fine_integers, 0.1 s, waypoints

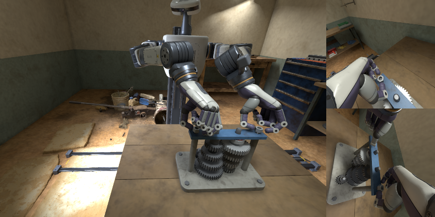R 806 -92 159, 25 -19 -95, 61 79 0, 13, tips 17 27 106, 17 67 108, 6 44 74, -10 40 66, -21 39 59. L 801 87 158, 37 -15 -92, -37 -93 0, 14, tips 17 -27 107, 17 -67 107, 6 -44 74, -10 -40 66, -21 -40 60. Base. Camera 1124 -206 386, -90 6 -43, 6 100 3
80614,-9177,15868,9195,26843,-1481,1312,1705,2703,10641,1725,6671,10782,644,4358,7368,-999,3986,6604,-2146,3918,5940,80137,8708,15796,29499,-5665,6088,1352,1719,-2684,10657,1738,-6714,10743,623,-4356,7402,-981,-4039,6616,-2137,-3950,5960,0,0,0

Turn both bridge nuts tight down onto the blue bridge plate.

80475,-9353,15853,9389,26795,-1473,1306,1747,2678,10650,1722,6643,10771,644,4391,7255,-1010,4047,6523,-2115,3967,5895,80213,8521,15794,29455,-5862,6050,1340,1716,-2687,10657,1693,-6710,10723,623,-4357,7339,-985,-4062,6598,-2077,-3955,5897,2,-50,-5
